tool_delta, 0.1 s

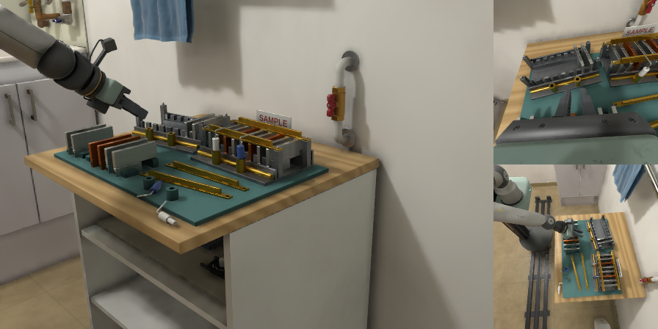R -252 287 1173, 58 62 52, 66 1 -75, 18. Base. Camera 400, -1 34 94, 100 2 0

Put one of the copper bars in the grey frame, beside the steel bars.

R467494463502506498500 B500500500
